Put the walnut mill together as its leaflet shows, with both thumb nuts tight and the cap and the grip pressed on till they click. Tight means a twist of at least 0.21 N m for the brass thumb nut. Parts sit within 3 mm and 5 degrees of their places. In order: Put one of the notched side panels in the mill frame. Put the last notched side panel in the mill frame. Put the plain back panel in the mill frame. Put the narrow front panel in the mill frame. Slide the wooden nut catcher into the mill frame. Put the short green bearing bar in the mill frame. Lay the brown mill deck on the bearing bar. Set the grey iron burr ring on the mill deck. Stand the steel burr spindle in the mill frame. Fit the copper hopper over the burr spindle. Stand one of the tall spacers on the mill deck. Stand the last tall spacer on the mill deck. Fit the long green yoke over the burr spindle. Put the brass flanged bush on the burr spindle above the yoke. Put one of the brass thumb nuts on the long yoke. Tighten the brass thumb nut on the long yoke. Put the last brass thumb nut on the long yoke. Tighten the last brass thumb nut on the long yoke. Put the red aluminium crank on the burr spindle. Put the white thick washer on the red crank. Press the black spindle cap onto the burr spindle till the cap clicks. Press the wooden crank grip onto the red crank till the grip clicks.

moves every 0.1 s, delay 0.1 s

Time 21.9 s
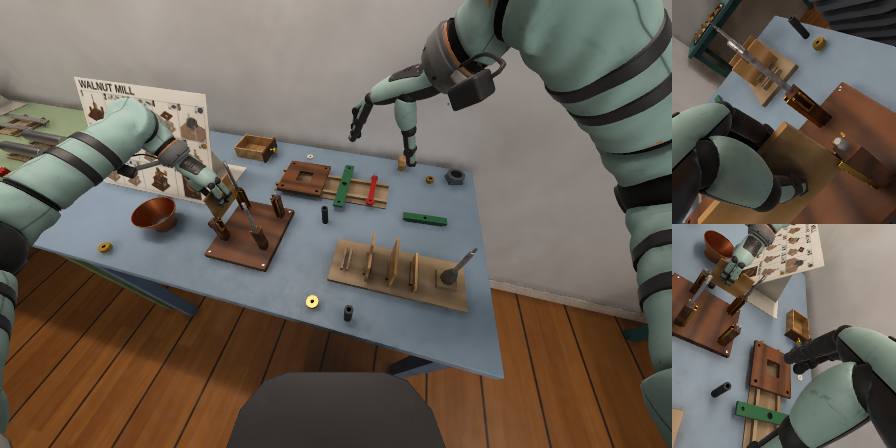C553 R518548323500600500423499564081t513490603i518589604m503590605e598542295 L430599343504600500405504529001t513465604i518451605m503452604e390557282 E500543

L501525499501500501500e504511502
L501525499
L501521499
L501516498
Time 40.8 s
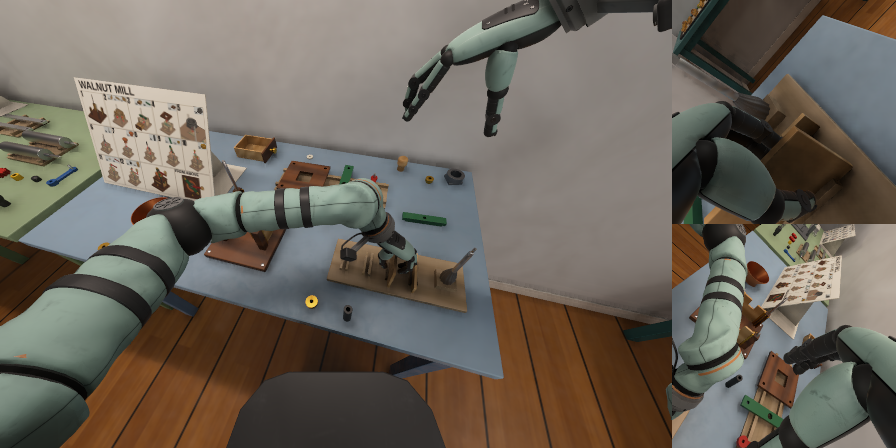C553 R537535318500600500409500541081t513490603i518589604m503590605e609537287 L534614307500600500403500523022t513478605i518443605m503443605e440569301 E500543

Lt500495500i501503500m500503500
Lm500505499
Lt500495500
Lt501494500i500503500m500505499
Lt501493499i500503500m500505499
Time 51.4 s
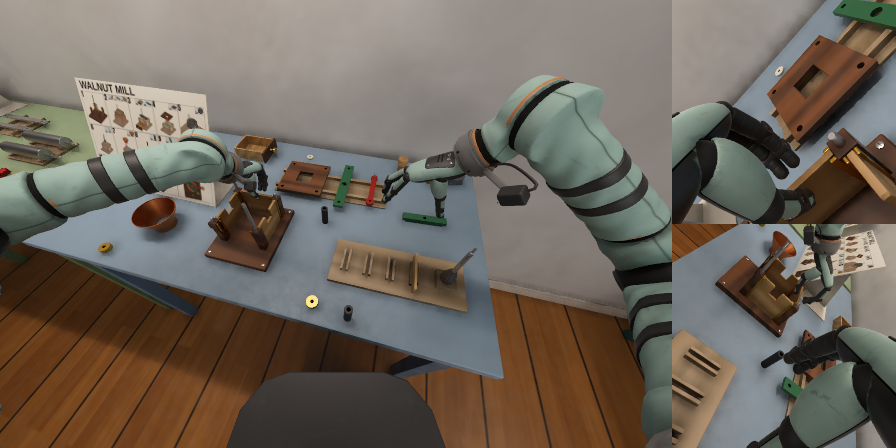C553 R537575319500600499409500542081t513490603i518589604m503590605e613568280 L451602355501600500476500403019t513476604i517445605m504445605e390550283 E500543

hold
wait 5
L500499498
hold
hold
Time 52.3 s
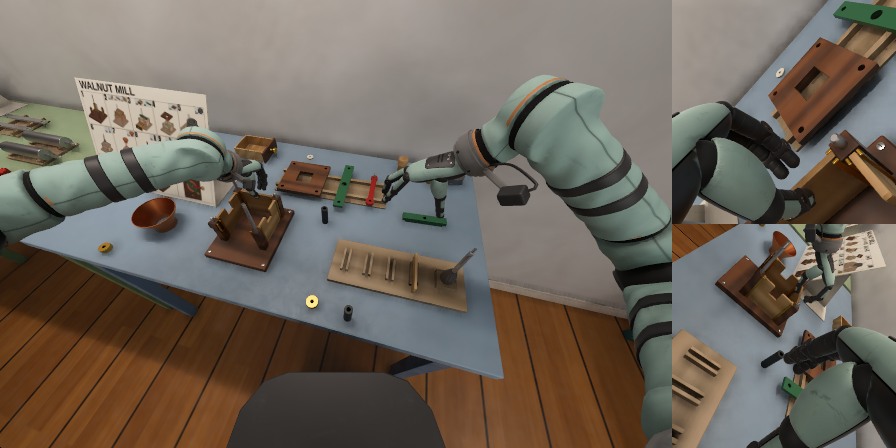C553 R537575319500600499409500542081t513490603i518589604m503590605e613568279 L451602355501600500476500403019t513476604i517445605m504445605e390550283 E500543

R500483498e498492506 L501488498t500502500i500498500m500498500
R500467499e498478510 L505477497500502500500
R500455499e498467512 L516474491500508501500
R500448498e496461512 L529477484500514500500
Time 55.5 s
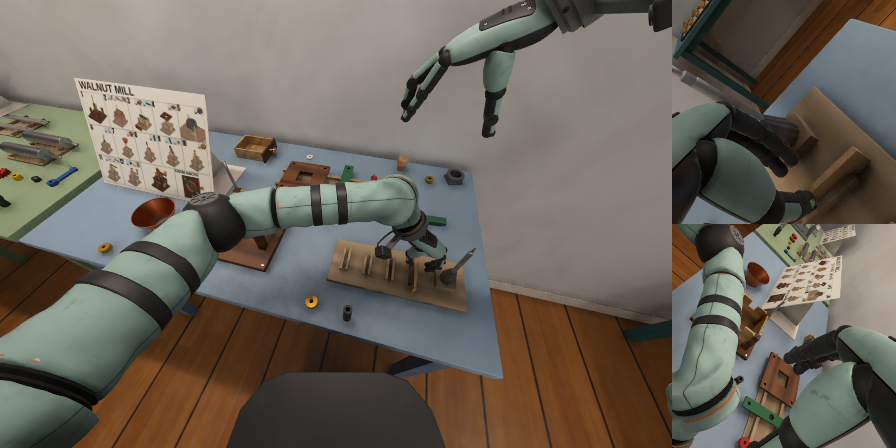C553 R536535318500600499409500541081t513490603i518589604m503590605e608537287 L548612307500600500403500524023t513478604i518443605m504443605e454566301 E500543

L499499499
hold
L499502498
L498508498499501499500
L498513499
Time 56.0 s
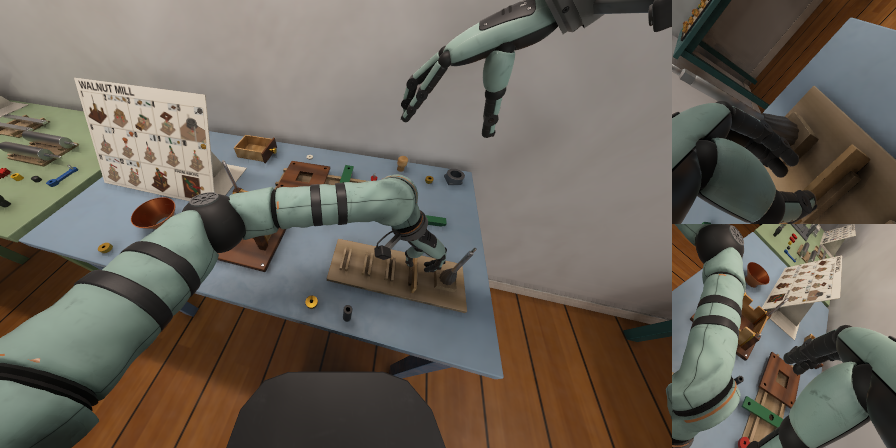C553 R536535318500600499409500541081t513490603i518589604m503590605e609537287 L548613307500600500403500523023t513478604i518443605m504443605e454567301 E500543

L499515499500500499500
L499511499
L499504498
hold
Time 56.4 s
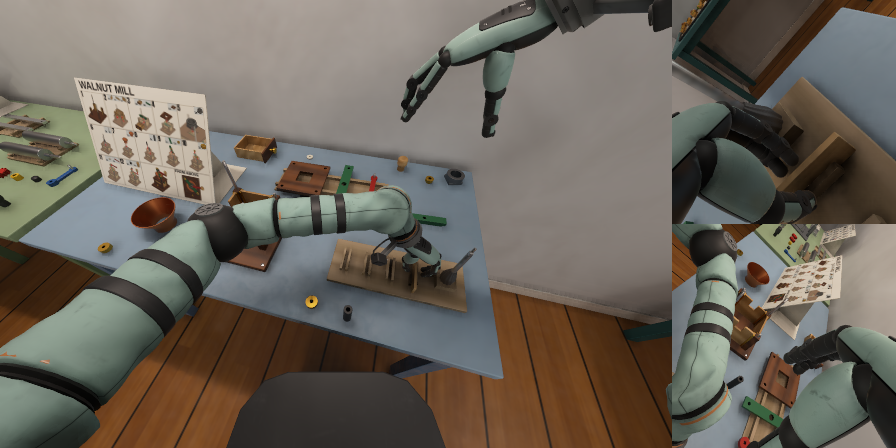C553 R536535318500600499409500541081t513490603i518589604m503590605e609537287 L548619307501600499403501524023t513478604i518443605m504443605e454571299 E500543

hold
hold
Lt499498501i501503500m499503500
Lt499496500m499504499
Lm500504499
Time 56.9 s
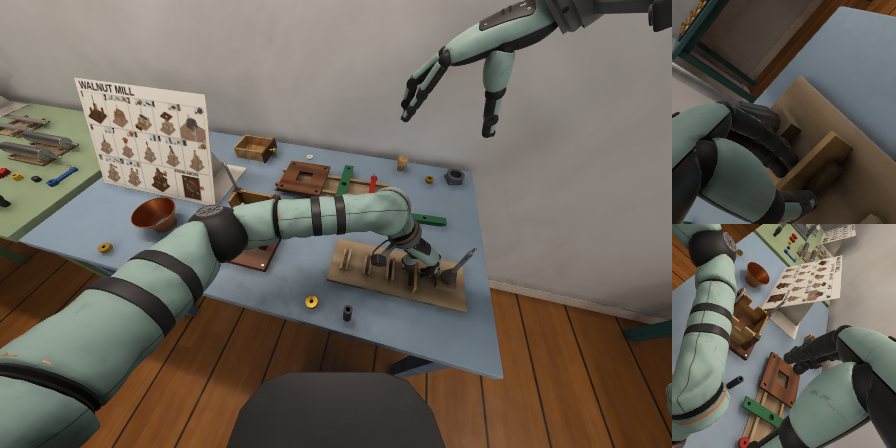C553 R536535318500600499409500541081t513490603i518589604m503590605e609537287 L548619306501600500403501524021t513478605i518444605m503444605e454571299 E500543

Lt500494500i500503500m500505499
Lt501495500i500503500
Lt501495500i500503500m500504499
Lt501494500i500504500m500504499
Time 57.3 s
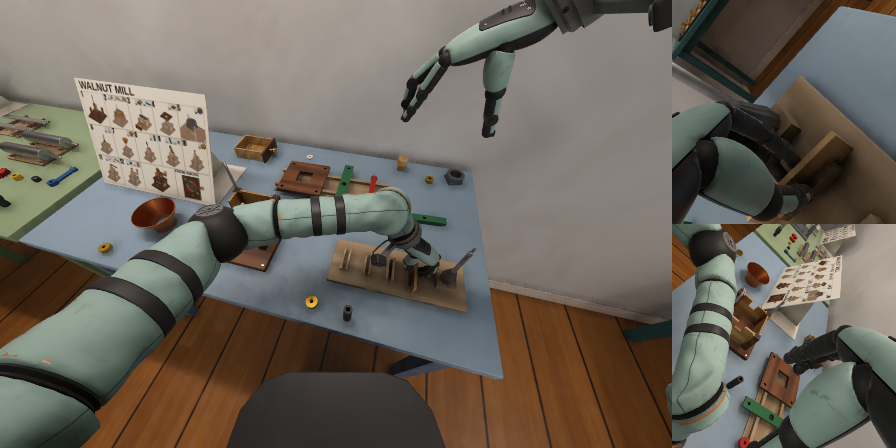C553 R536535318500600499409500541081t513490603i518589604m503590605e609537287 L548619306501600500403501524011t512472605i518448605m503449604e454571299 E500543

Lt501493499i500504499m500504499
Lt501492498i499505499m500504499
Lt500491498i499505499m501504499
Lt500491497i499505498m501505498
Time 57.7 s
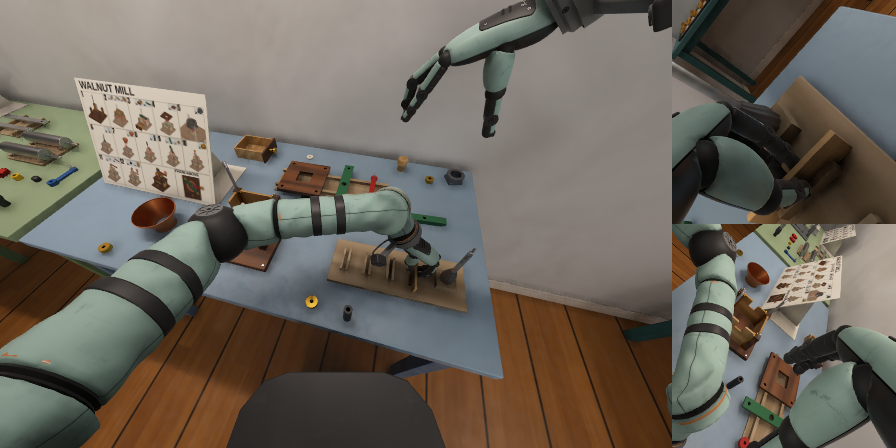C553 R536535318500600499409500541081t513490603i518589604m503590605e609537287 L548619307501600500403501524004t513469605i518451605m503453603e454571299 E500543

Lt500490497i500506498
L499497499m500505497
L499488499t499489496m500505497
L496477501500498500500t499489496
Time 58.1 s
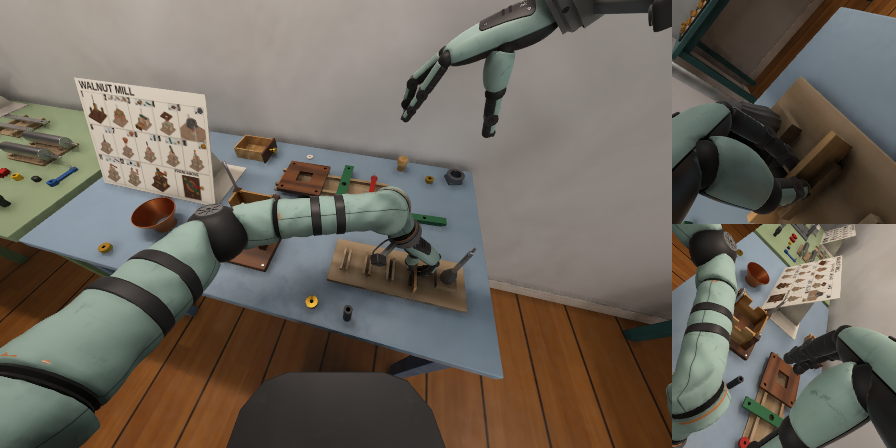C553 R536535318500600499409500541081t513490603i518589604m503590605e609537287 L548618306501600500403501524002t513468605i518454604m504454603e454571299 E500543

L482472508500492500500t500488495i499504498m500505497
L467471516500487500500
L458471520500484500500
L456472521500482500500
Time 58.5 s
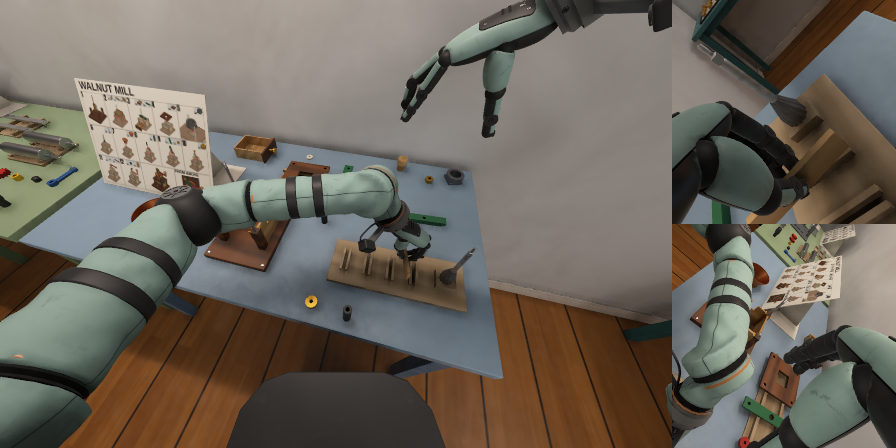C553 R536535318500600499409500541081t513490603i518589604m503590605e608537287 L538607312501600500401501510001t513468604i518453604m503455602e445564302 E500543

L456472521499482500500
L456472521499482500500
L455472520500482501500
L454472520500481501500
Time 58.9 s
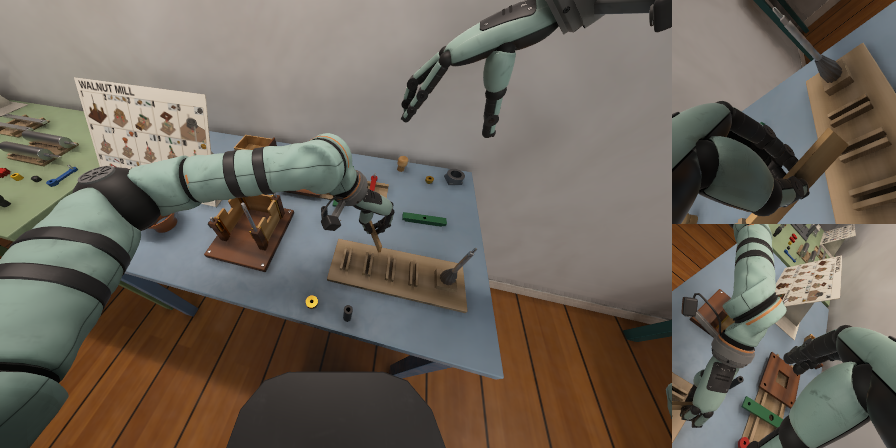C553 R537535318500600499409500541081t513490603i518589604m503590605e609537287 L519595321501600500402501483001t513468604i517453604m503455602e426555302 E500543

L454472518499481501500
L453472515499481501500
L453471513500481500500
L453470512500480500500
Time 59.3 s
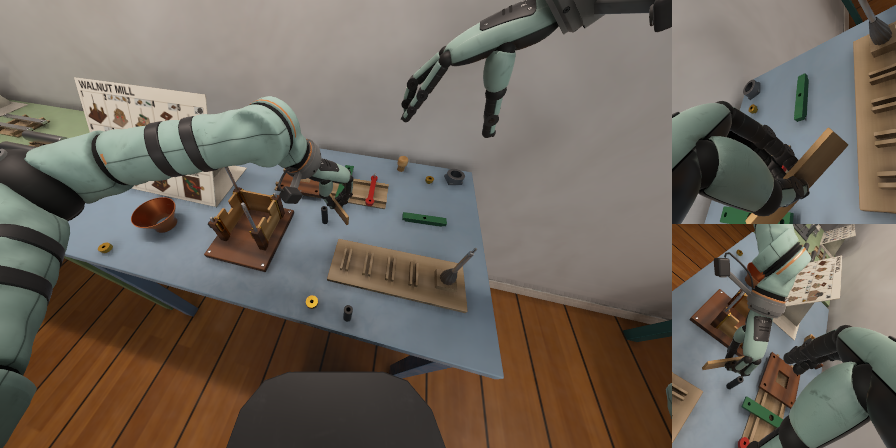C553 R537535318500600499409500541081t513490603i518589604m503590605e609537287 L499583329501600500411501455001t513468604i517453604m503455602e410545297 E500543

L453470509499480501500
L453469506499480501500
L452470504500479501500
L452470502500479501500
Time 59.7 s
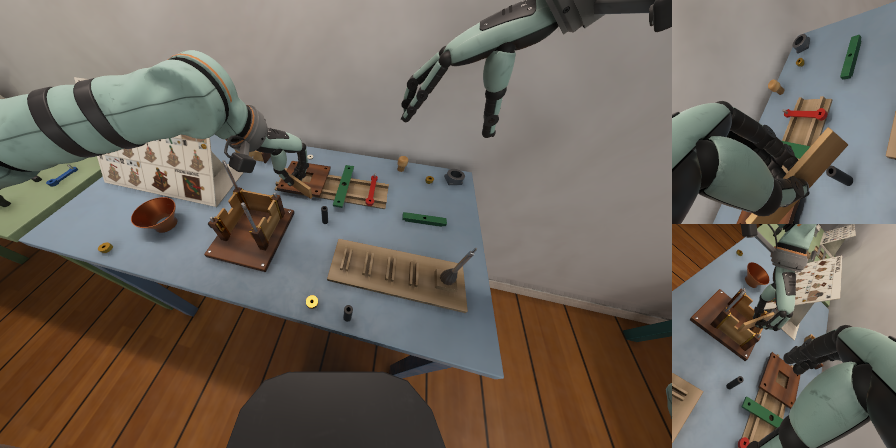C553 R537535318500600499409500541081t513490603i518589604m503590605e609537287 L478570333501600500428501430001t513468604i517453604m503455602e396535288 E500543

L451473499499479500500
L449480498500479500500
L450498497500479501500
L454517498499480501500
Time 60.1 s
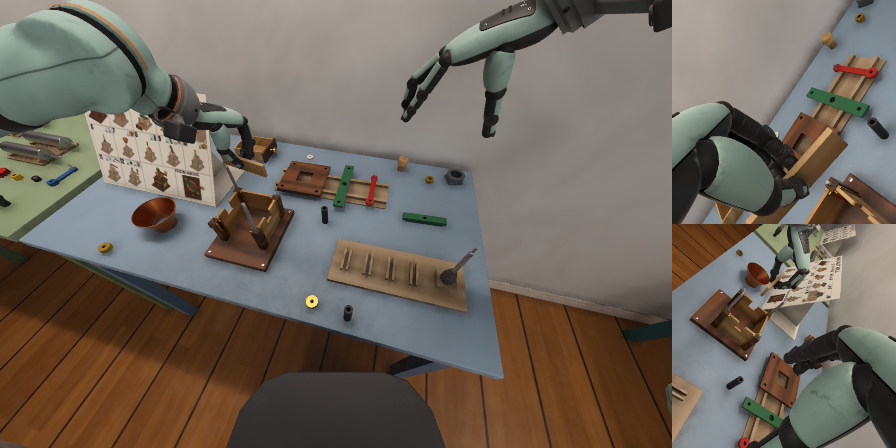C553 R537535318500600499409500541081t513490603i518589604m503590605e609537287 L457561333501600501454501411001t513468604i517453604m503455602e384527274 E500543

L465534498499485501500
L478545499500490501500
L488550499500494501500
L494548499500497500500
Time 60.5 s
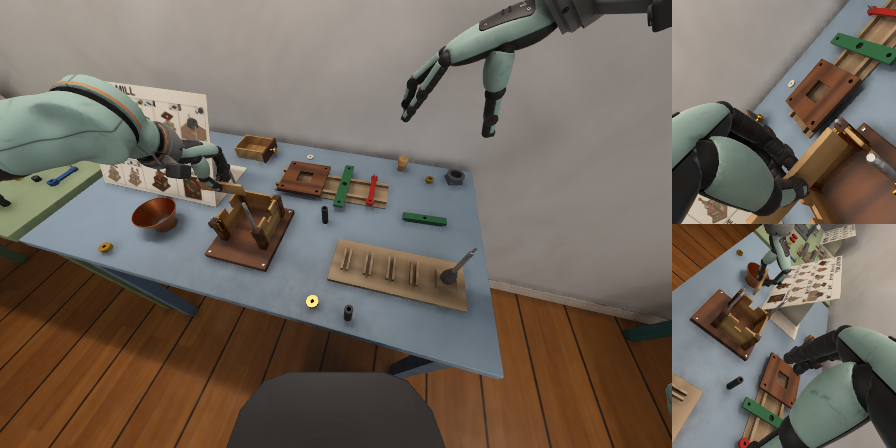C553 R537535319500600499409500541081t513490603i518589604m503590605e609537287 L443578333500600500473500404001t513468604i517453604m503455602e378530265 E500543

L498540498
L499530498e500511504
L500516498
hold
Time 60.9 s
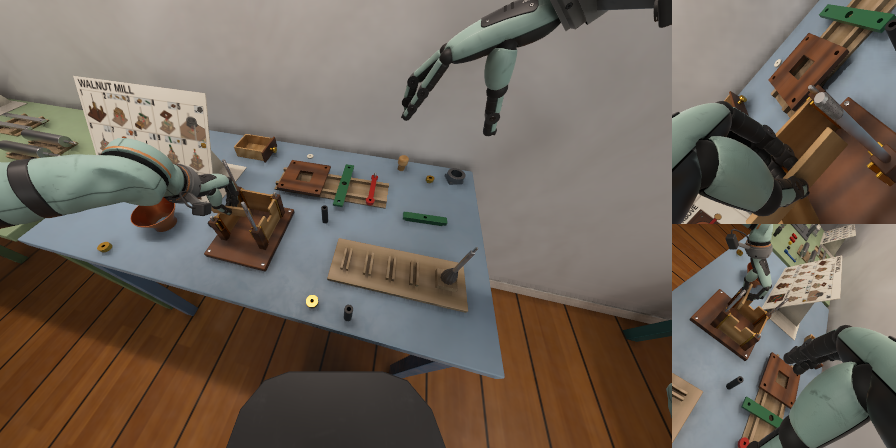C553 R537534318500600499409500541081t513490603i518589604m503590605e609536287 L442594332500600500475500403001t513468604i517453604m503455602e377536265 E500543

hold
L500498499
hold
L499500496498504497500
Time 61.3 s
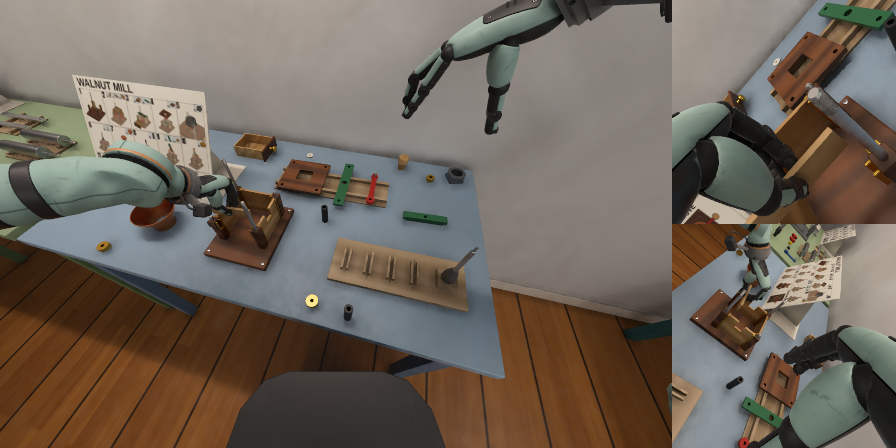C553 R537534318500600499409500541081t513490603i518589604m503590605e609536287 L442594332500600500475500403001t513468604i517453604m503455602e377536265 E500543

L498502493496508494500
L498503492496508493500
L498504493496507493500
L499505496
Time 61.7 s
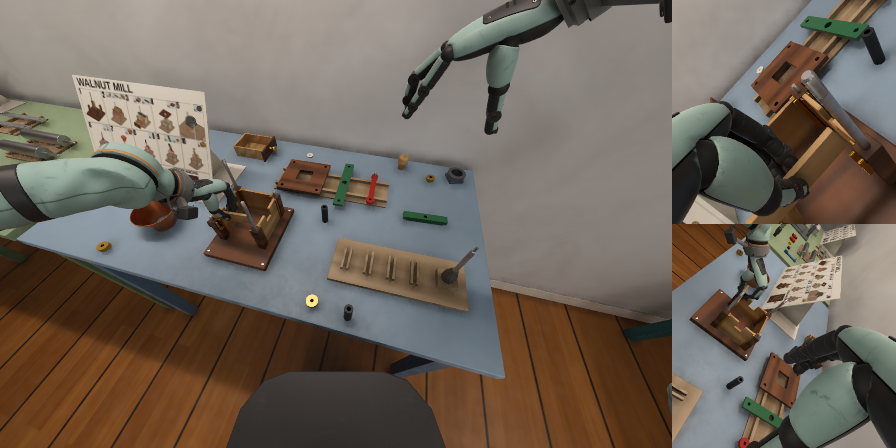C553 R537534318500600499409500541081t513490603i518589604m503590605e609536287 L442596329508599494465497406001t513468604i517453604m503455602e375536262 E500543

L500506498499501498500
L500505499
L499503500500500501500
L499502499501500503500
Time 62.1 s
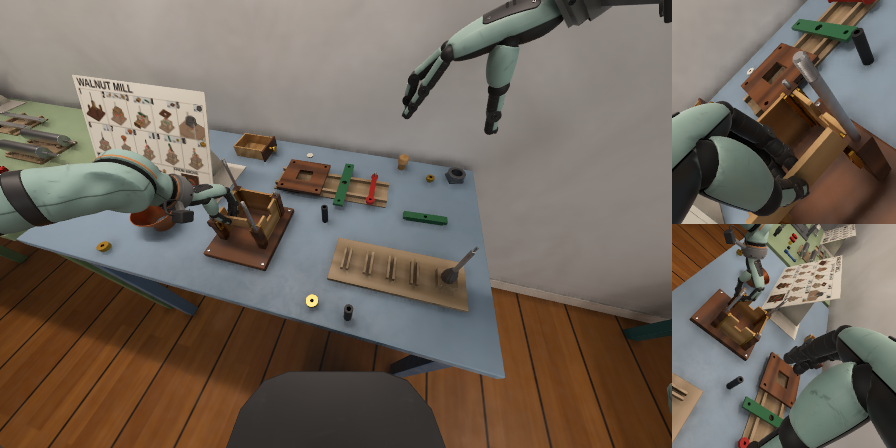C553 R537534318500600499409500541081t513490603i518589604m503590605e609536287 L441599329511599492463497407001t513468604i517453604m503455602e375537261 E500543

L501501499501500503500
L501502499501500504500
L501503499501500504500
L501503499501500503500
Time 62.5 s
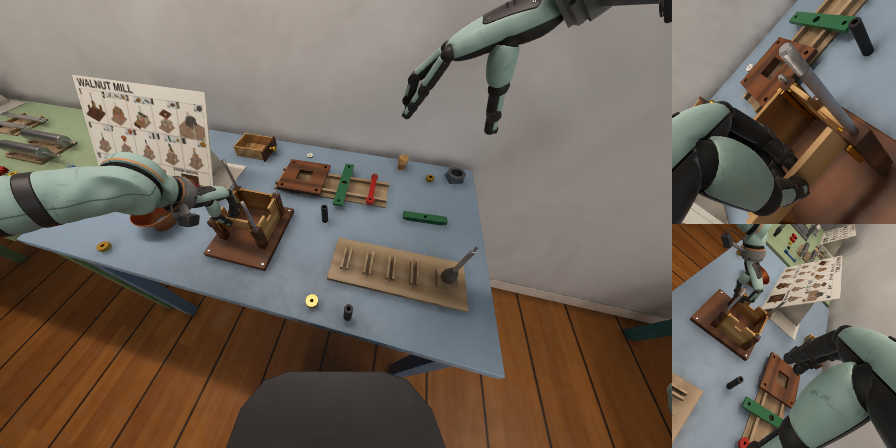C553 R537534318500600499409500541081t513490603i518589604m503590605e609536287 L441600329506600494463496407001t513468604i517453604m503455602e375537262 E500543

L501503498501500503500
L501502498
hold
hold
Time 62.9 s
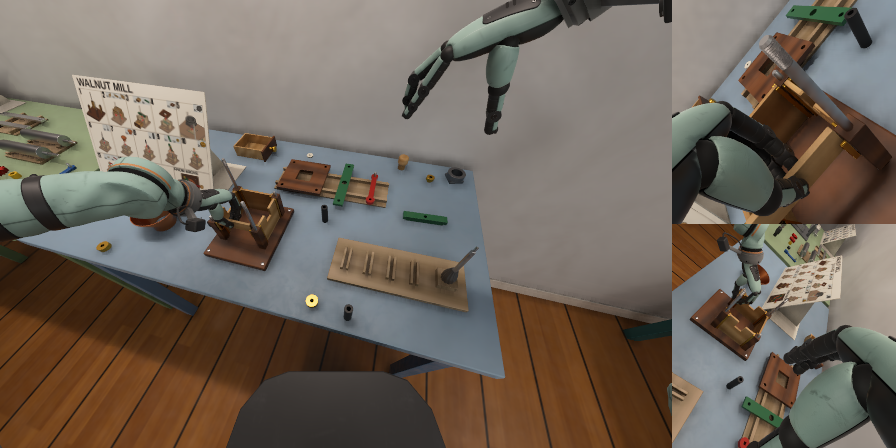C553 R537534318500600499409500541081t513490603i518589604m503590605e609536287 L441602328502600494463496407001t513468604i517453604m503455602e376538263 E500543

hold
hold
hold
L501498499
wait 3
L500503499
L500508499500501500500
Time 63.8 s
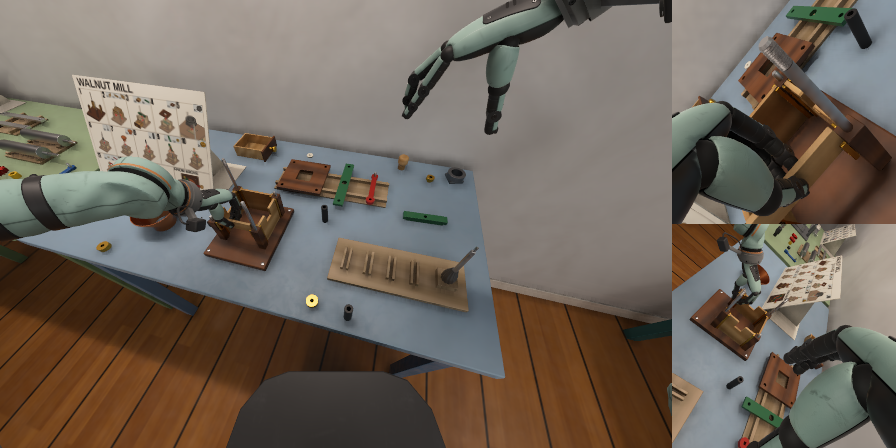C553 R537534318500600499409500541081t513490603i518589604m503590605e609536287 L442602329502600495463496407001t513468604i517453604m503455602e376538264 E500543

L500509499
L500506499
hold
L501500499
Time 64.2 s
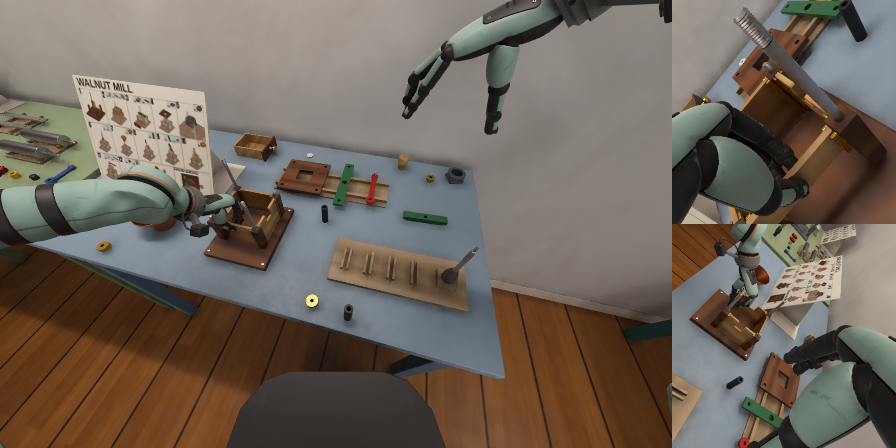C553 R537534318500600499409500541081t513490603i518589604m503590605e609536287 L441606328503600494462496408001t513468604i517453604m503455602e376540264 E500543

hold
hold
Lt500491497i500504499m500503498
Lt500497499i500501499m500501499
Lt500501500i500499500m500499500
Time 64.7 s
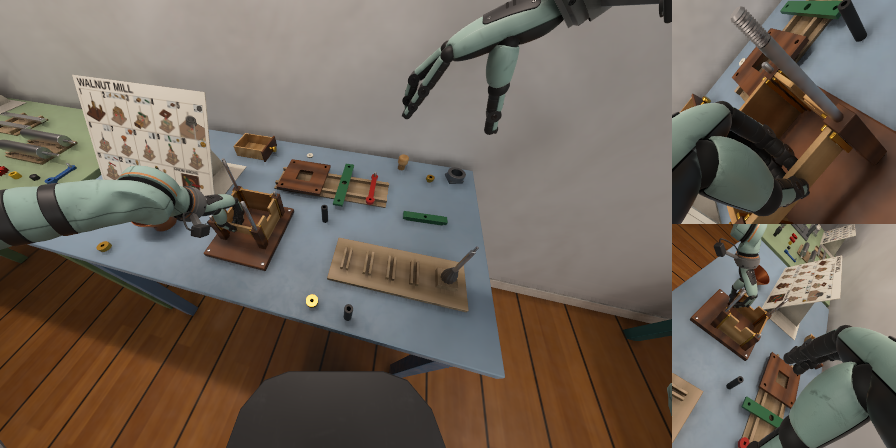C553 R537534318500600499409500541081t513490603i518589604m503590605e609537287 L441606329502600494462496408001t513468604i517453604m503455602e376541264 E500543

Lt500501500i500499500m500499500
Lt500502500i500498500m500498500
Lt500502500i500497500m500497500
Lt500503500i500497500m500497500
Lt500504500m500498501
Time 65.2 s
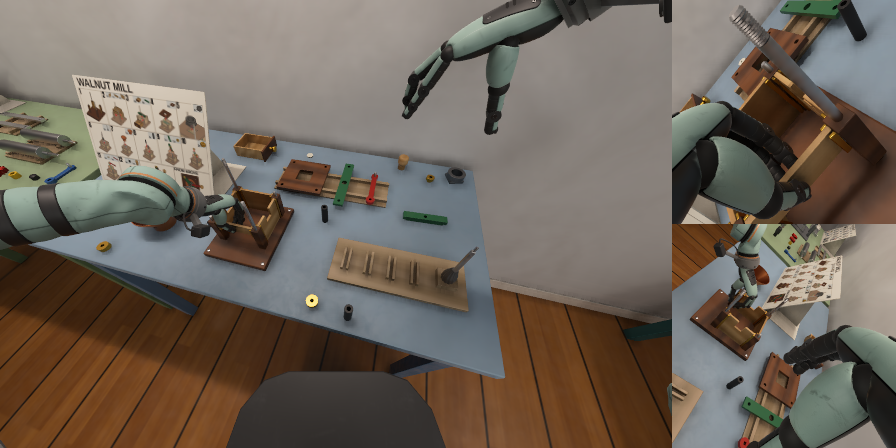C553 R537534318500600499409500541081t513490603i518589604m503590605e609536287 L442606329502600494462496408007t513471604i518450604m503452602e376541264 E500543

Lt500504500i500498501m500497502
Li500498501m500497502
Lt500502500i500498501m500496502
hold
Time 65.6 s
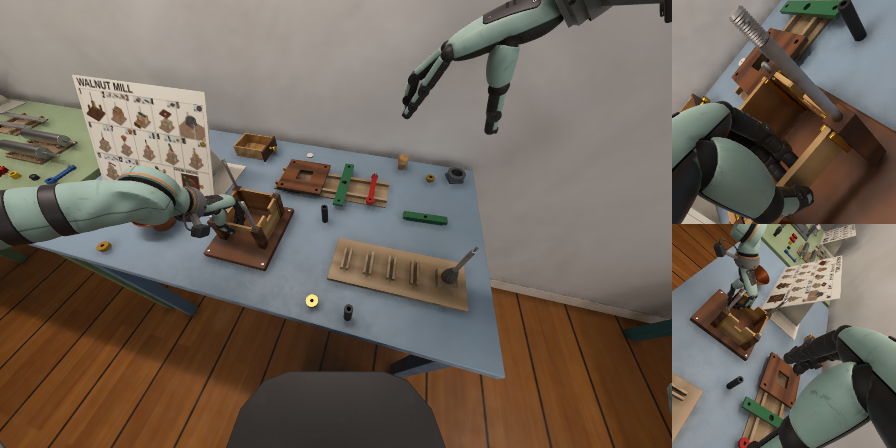C553 R537534318500600499409500541081t513490603i518589604m503590605e609536287 L442606329502600494462496408014t513474604i518447605m503449604e376541264 E500543

hold
L500490499
L500481499
L500478498
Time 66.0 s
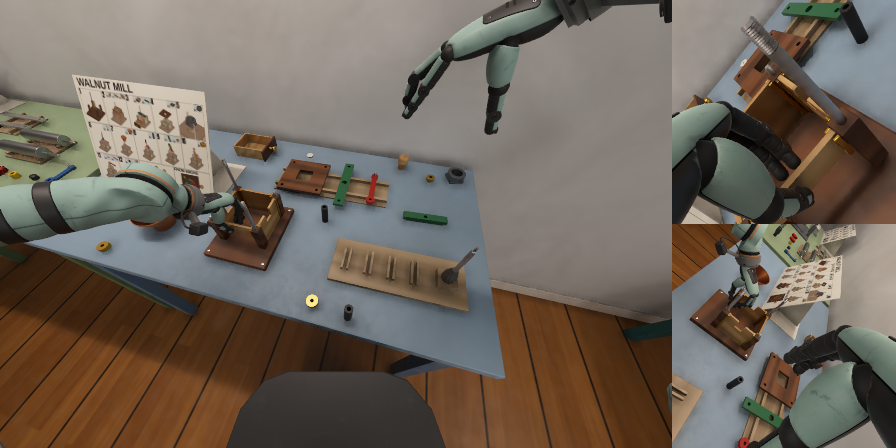C553 R537534318500600499409500541081t513490603i518589604m503590605e609536287 L441603328502600494462496408016t513475604i518447605m503446605e376540264 E500543

L500480498
L501488499
L501495500
hold
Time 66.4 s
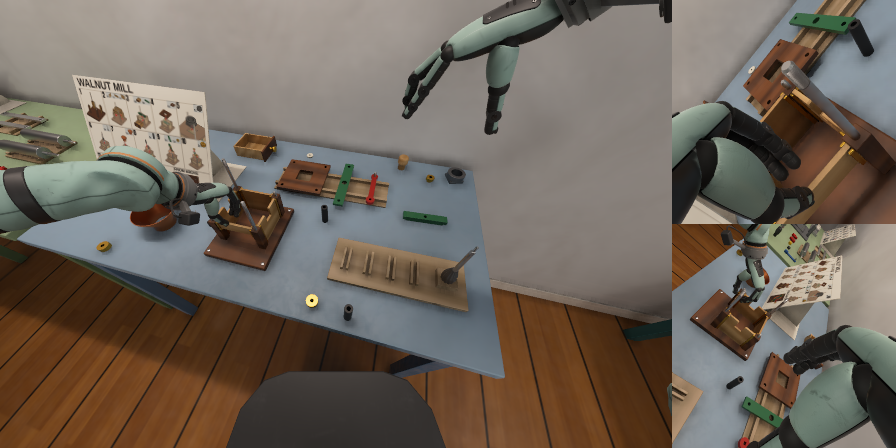C553 R537534318500600499409500541081t513490603i518589604m503590605e609536287 L442597329502600494462496408016t513475604i518447605m503446605e376536263 E500543

hold
Li500499500
Lt500507502i500490501m500496501
Lt500525501i501471499m500481501
Lt499542495i500458493m500465498
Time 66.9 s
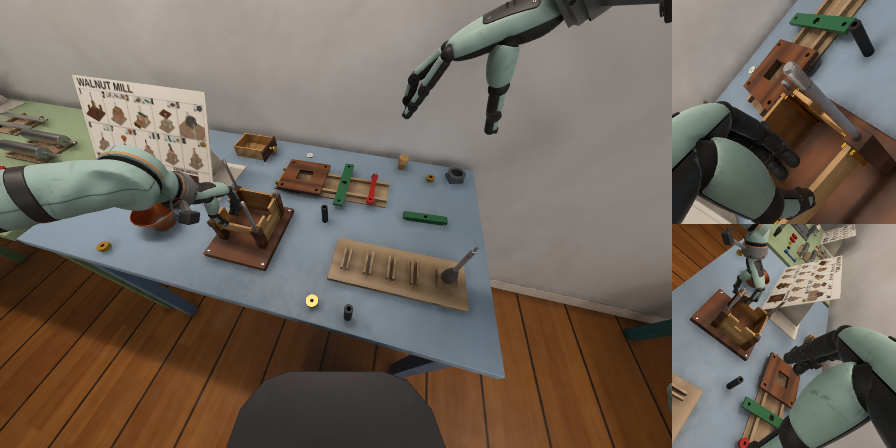C553 R537534318500600499409500541081t513490603i518589604m503590605e609536287 L442597329502600494462496408022t512478605i518442606m503444605e376536263 E500543

Lt499546487i500455485m500454490
Lt499535484m500462486
Lt500520487i500482489
Lt501509492m501488492
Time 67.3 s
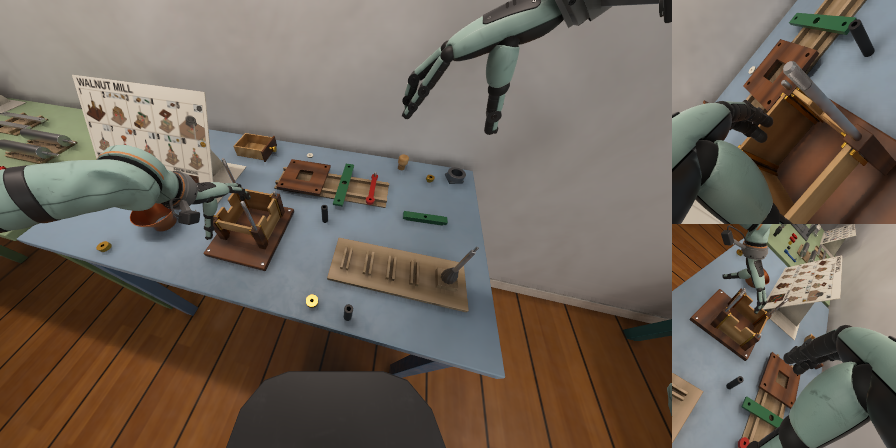C553 R537534318500600499409500541081t513490603i518589604m503590605e609536287 L442597329502600494462496408081t512526594i518395593m503398596e376536263 E500543

hold
L499497497t501498501i500504503m500502502
L492489493500495501500t500491507i500510508m500509508
L483479487500490503500t500489509i500513510m500511509
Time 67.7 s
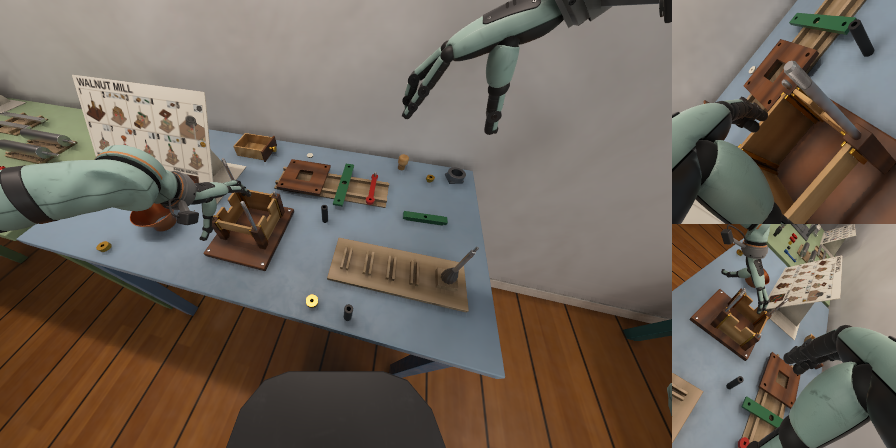C553 R537534318500600499409500541081t513490603i518589604m503590605e609536287 L441596328502600494463496407081t513530590i518392591m504392593e375536262 E500543

L476471482500487505500t500490508i500507505m500508506
L473466479500485506500i500506503m500506503
L471464478499483506500t500499501i500503501m500501500
L470464479498482506500t500503497i500507503m500503501
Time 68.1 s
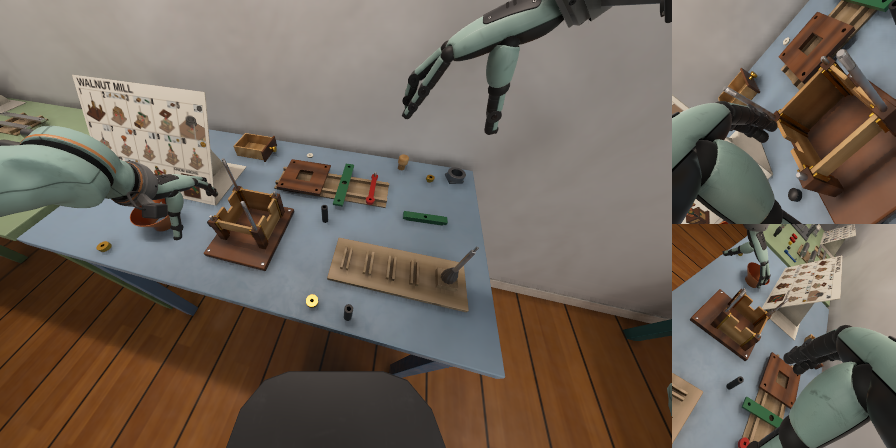C553 R537534318500600499409500541081t513490603i518589604m503590605e609536287 L430584320496600495484494402081t513519599i518402599m503402600e373528252 E500543

L470464479497483507500t500503497i500501501m500501501
L471465479497484507500t500498500
L475469482497485505500t500494503i499500500m500501500
L480475485497488504500t500500501i500499500m500500501
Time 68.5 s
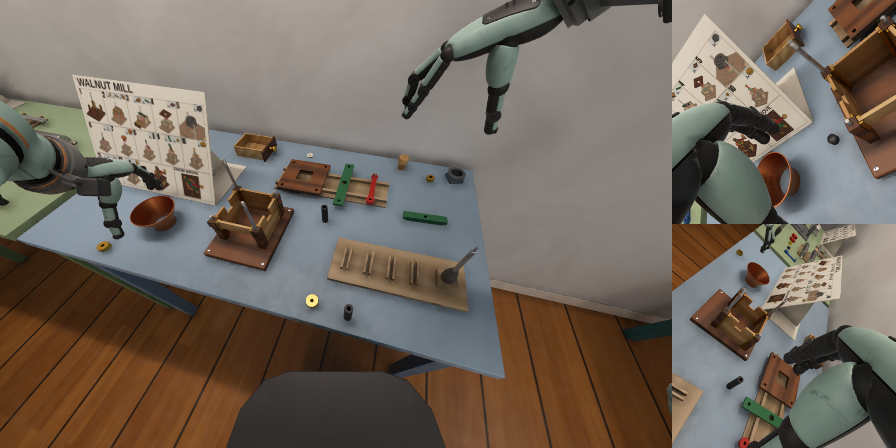C553 R537534318500600499409500541081t513490603i518589604m503590605e609537287 L418571312490599490507491401081t513521597i518405600m504403601e372521239 E500543

L488485491498493503500t500498501i500501500m500501500
Lt500494502i500505502m500503501
L500498499t500499501i500499500m500500499
Lt500501500m500499500
